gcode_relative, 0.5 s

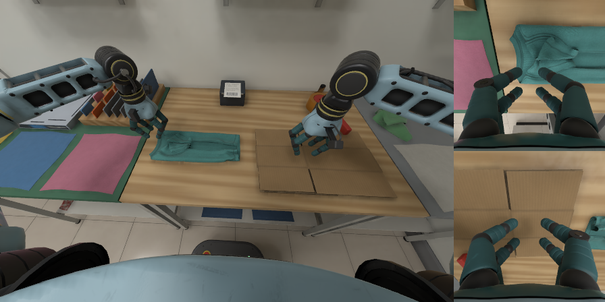R 415 -219 121, 0 0 -100, 0 100 0, 34, tips 19 -25 131, 19 25 131, -19 25 131, -19 -25 131. L 475 274 99, -1 0 -100, 0 -100 0, 23, tips 19 21 131, 19 -19 130, -19 -19 130, -19 19 130. Base. Head 3 54. Camera 126 4 492, 58 3 -82, 5 -100 0

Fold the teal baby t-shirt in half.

T1 G91 G1 X0.0 Y0.0 Z0.0 A0.0 B0.0 C0.0 S34.3
T2 G91 G1 X7.2 Y7.3 Z-47.7 A0.0 B-0.2 C0.5 S28.6
T2 M100 (thumb) 0.0 2.4 0.9
T2 M100 (index) 0.0 -4.3 1.3
T2 M100 (middle) 0.0 -3.6 1.4
T2 M100 (ring) 0.0 4.3 1.3
